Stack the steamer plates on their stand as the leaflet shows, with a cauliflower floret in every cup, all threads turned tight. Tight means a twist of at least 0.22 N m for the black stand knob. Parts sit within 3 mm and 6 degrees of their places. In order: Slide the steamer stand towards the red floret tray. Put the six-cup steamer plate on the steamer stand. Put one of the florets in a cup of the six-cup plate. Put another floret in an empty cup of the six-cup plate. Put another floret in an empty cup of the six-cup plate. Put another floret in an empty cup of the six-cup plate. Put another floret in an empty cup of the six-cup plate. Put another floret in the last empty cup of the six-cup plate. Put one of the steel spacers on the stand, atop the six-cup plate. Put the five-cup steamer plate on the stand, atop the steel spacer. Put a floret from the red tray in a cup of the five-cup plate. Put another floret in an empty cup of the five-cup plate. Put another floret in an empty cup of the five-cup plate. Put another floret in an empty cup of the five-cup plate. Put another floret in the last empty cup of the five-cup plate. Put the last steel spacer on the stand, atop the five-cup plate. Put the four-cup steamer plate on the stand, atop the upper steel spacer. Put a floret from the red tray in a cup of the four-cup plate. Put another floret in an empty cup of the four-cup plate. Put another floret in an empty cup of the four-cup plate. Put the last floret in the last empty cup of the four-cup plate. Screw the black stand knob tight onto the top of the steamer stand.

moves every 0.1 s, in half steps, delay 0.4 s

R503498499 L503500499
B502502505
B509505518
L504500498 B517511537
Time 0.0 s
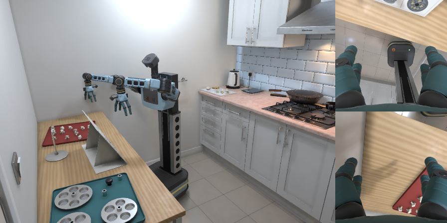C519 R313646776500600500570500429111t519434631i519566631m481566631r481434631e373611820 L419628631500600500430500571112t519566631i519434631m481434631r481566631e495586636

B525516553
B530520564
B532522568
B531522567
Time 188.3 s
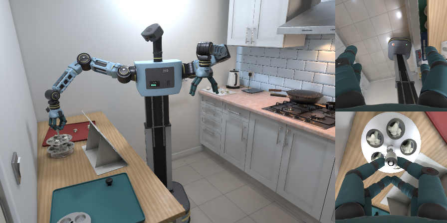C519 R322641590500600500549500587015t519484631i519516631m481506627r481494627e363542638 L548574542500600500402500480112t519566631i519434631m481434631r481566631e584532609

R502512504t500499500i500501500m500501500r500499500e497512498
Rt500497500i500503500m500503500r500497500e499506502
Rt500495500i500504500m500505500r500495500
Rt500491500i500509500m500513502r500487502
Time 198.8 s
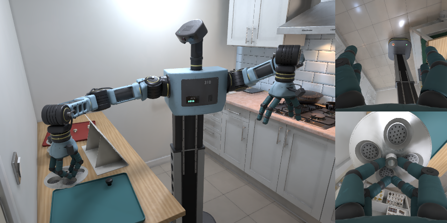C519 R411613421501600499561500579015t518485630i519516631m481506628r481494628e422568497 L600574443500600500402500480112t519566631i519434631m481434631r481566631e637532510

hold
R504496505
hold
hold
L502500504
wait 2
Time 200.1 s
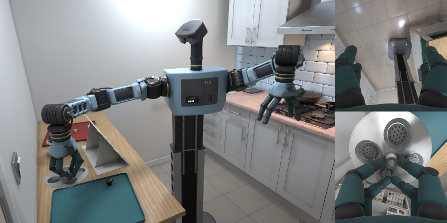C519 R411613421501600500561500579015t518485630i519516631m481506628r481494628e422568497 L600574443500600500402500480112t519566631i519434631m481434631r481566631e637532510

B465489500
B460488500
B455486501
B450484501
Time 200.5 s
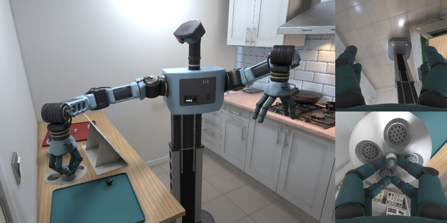C519 R408613427501600500561500579015t518485630i519516631m481506628r481494628e419568504 L597574449500600500402500480112t519566631i519434631m481434631r481566631e634531516

B445483500
B441482500
B438481500
Rt500509497i500483493m500494497 B434479501
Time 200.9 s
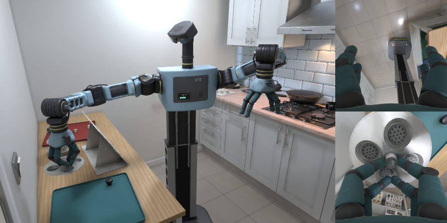C519 R400613442501600500561500579015t518485630i519516631m481506628r481494628e411568518 L589574463500600500402500480112t519566631i519434631m481434631r481566631e626532530

B431478500
B429478500
B428478500
B426477501
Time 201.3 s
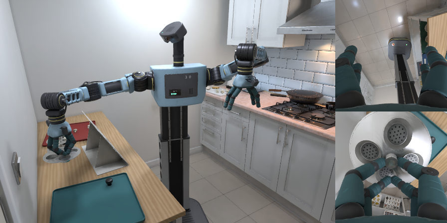C519 R390613460501600500561500580015t518485630i519516631m481506628r481494628e399568539 L579574482500600500402500480112t519566631i519434631m481434631r481566631e614531552

B425476501
B425476501
B425477500
B426477500
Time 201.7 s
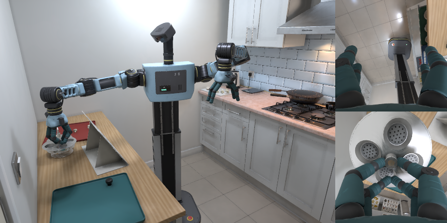C519 R374613490501600500561500580015t518484630i519516631m481506628r481494628e385568566 L563574512500600500402500480112t519566631i519434631m481434631r481566631e600532578

B427478500
B429478501
B431479501
B434479500
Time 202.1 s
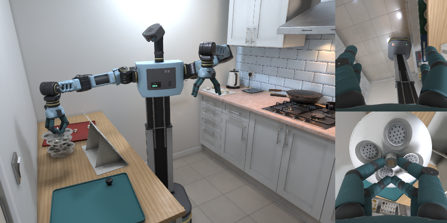C519 R361613514501600500560500580015t518484630i519516631m481506628r481494628e370568593 L550574537500600500402500480112t519566631i519434631m481434631r481566631e584532607

B436480500
B440481500
B444483501
B449484500
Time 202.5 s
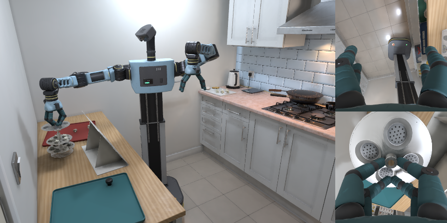C519 R345613544501600500560500580015t518484630i519516631m481506628r481494628e355568620 L533574567500600500402500480112t519566631i519434631m481434631r481566631e570532634

B453485500
B459487500
B464489501
B469491500
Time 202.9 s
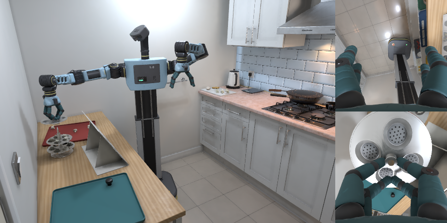C519 R332613567501600499560500580015t518484630i519516631m481506628r481494628e343568642 L520573590500600500402500480112t519566631i519434631m481434631r481566631e557532656

B475492500
B481494500
B487496500
B493498500
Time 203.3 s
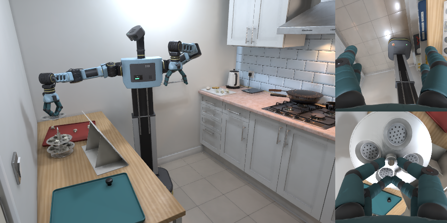C519 R323613583501600499560500580015t518484630i519516631m481506628r481494628e334568658 L512574606500600500402500480112t519566631i519434631m481434631r481566631e548532672

hold
hold
hold
hold
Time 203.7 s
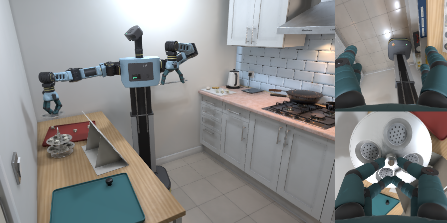C519 R319613590501600499560500580015t518484630i519516631m481506628r481494628e330568666 L508574613500600500402500480112t519566631i519434631m481434631r481566631e544532680

hold
R504512505500504500500
R507532500500508500500
R512562496500516500500
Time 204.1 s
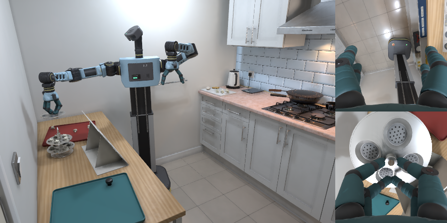C519 R319613590501600500560500580015t518484630i519516631m481506628r481494628e329568667 L508574613500600500402500480112t519566631i519434631m481434631r481566631e544532681

R513582495500522500500
R512580496500522500500
R510566500500518500500
R508540503
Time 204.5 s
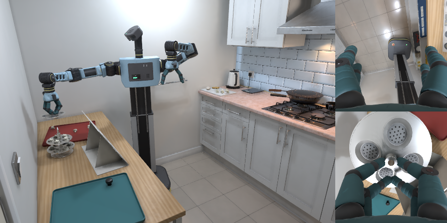C519 R319614591501600500561500579015t518484630i519516631m481506628r481494628e329569667 L507573614500600500402500480112t519566631i519434631m481434631r481566631e544532681

hold
hold
hold
hold
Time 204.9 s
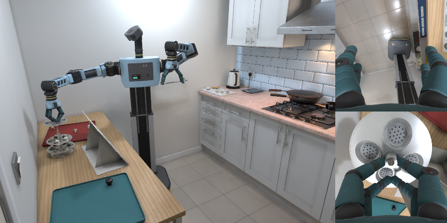C519 R320627589501600500569499572015t518484630i519516631m481506628r481494628e330572666 L507574614500600500402500480112t519566631i519434631m481434631r481566631e544532681

R502498501
R503502502499498502500
R503506502499496502500
R504510505499494502500
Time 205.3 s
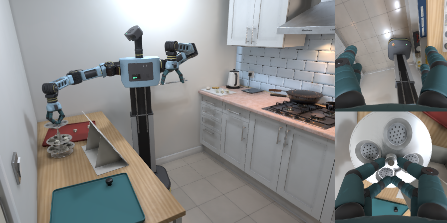C519 R321629590501600500571499570015t518484630i519516631m481506628r481494628e330572666 L507574614500600500402500480112t519566631i519434631m481434631r481566631e544532681

R502512504499494502500
R502512504
R503512502
R503514502
R502514504
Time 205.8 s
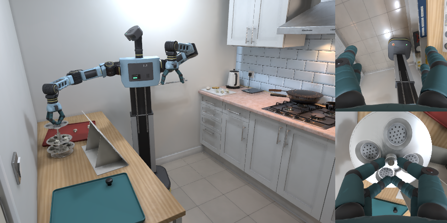C519 R321630589500600500570500571015t518484630i519516631m481506628r481494628e330573666 L507574614500600500402500480112t519566631i519434631m481434631r481566631e544532681

R502514504
R502512504
R502512504
R502512504
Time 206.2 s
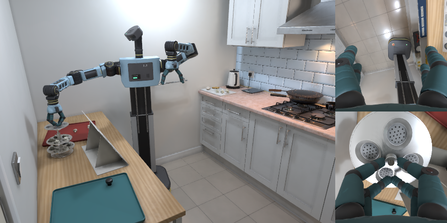C519 R321633589500600499569501573015t518484630i519516631m481506628r481494628e330573666 L507574614500600500402500480112t519566631i519434631m481434631r481566631e544532681

R501512503
R501508503t500509497i499483492
hold
R502500504
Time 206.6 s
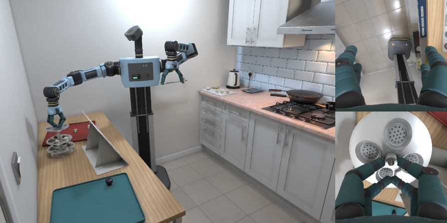C519 R321636589500600499569501573015t518484630i519516631m481506628r481494628e330574666 L507574614500600500402500480112t519566631i519434631m481434631r481566631e544532681

hold
hold
R502508504
R502520504
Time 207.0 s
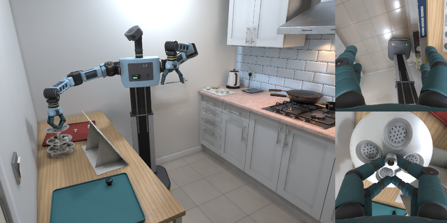C519 R321637589500600499569501573015t518484631i519515630m481506628r481494628e330575666 L507574614500600500402500480112t519566631i519434631m481434631r481566631e544532681

R502528504
R503528502t500507498i500488495m500495498r500505498
R502518501t500502499i500496498m500498499r500502499
Rt500499500i500501500m500501500r500499500
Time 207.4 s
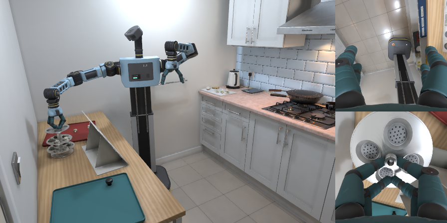C519 R321638589500600499569501573015t518484631i519515630m481506628r481494628e330575666 L507574614500600500402500480112t519566631i519434631m481434631r481566631e544532681

R501502503t500497500i500503500m500503500r500497500
Rt500495500i500504500m500505500r500495500
Rt500491500i500509500m500513502r500487502
Rt500494500m500514502r500486502
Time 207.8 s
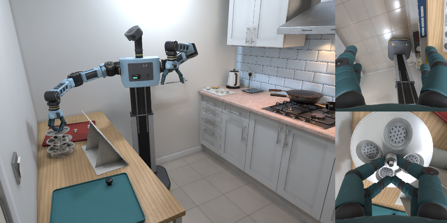C519 R321642589500600499569500573016t518484631i519516630m481506628r481494628e331576665 L507574614500600500402500480112t519566631i519434631m481434631r481566631e544532681

Ri500504500m500512502r500488502
hold
Rm500504501r500496501
R502494504m500503501r500497501
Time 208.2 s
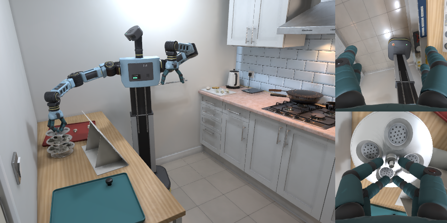C519 R321643589500600499569501573026t518478631i519521630m481512628r481488628e331576665 L508574614500600500402500480112t519566631i519434631m481434631r481566631e544532681

R502480504
R504464508
R508454527500504500500
R514454553500508500500
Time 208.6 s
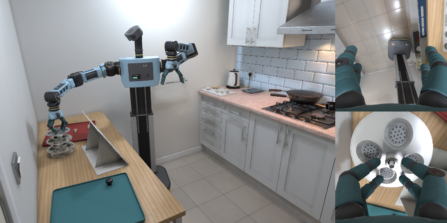C519 R321643589500600499569501573034t518475631i519525631m481523630r481477630e331576665 L507574614500600500402500480112t519566631i519434631m481434631r481566631e544532681

R520466584500514500500
R526482607500516500500
R528494604501516498500
R525500587502514497500
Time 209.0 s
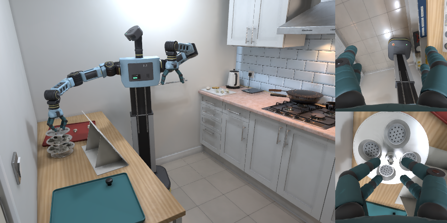C519 R321639590500600499569501573034t518475631i519525631m481525631r481475631e330575667 L507574614500600500402500480112t519566631i519434631m481434631r481566631e544532681

R518500556
hold
hold
hold
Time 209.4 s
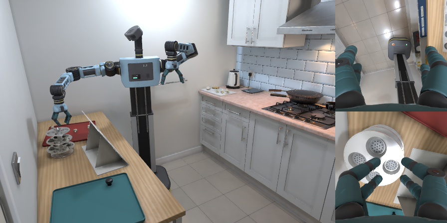C519 R324635603498600498574502567034t518475631i519525631m481525631r481475631e323566680 L507574614500600500402500480112t519566631i519434631m481434631r481566631e544532681

hold
hold
hold
hold
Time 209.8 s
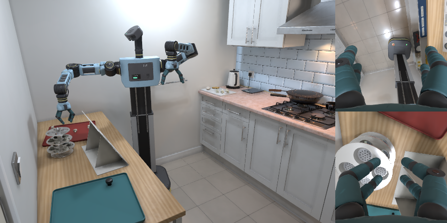C519 R326635610500600499577501564034t518475631i519525631m481525631r481475631e321562685 L508574614500600500402500480112t519566631i519434631m481434631r481566631e544532681

B496499500
B484496499
B468493498
B456490497
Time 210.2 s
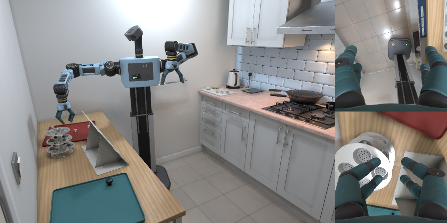C519 R326635610500600499577500564034t518475631i519525631m481525631r481475631e321562685 L507574614500600500402500480112t519566631i519434631m481434631r481566631e544532681

B453489496
R497496512 B459490496
B474494498
hold
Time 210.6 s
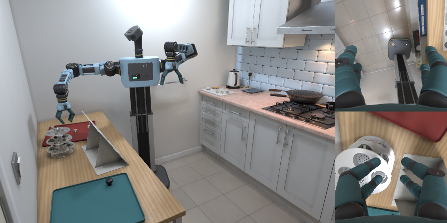C519 R324636614500600500577500564034t518475631i519525631m481525631r481475631e318562691 L506575617500600501402500480112t519566631i519434631m481434631r481566631e541531686

hold
hold
hold
hold
